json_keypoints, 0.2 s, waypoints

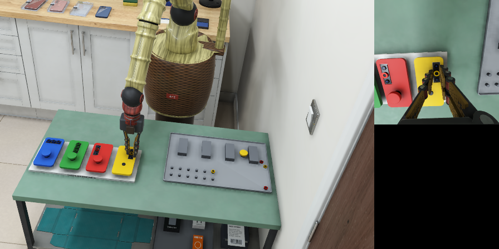R 616 -100 56, 1 0 -100, -8 100 0, 17. Base. Camera 1853 208 1220, -78 -6 -62, -14 99 9
{"arm": {"points": [615.2, -100.4, 175.7, 617.4, -118.9, 55.7, 614.3, -82.0, 55.7]}, "base": [0.0, 0.0, 0.000]}

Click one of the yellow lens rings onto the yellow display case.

{"arm": {"points": [614.4, -100.1, 172.1, 617.1, -125.1, 52.1, 613.0, -75.2, 52.1]}, "base": [0.1, 0.0, 0.000]}
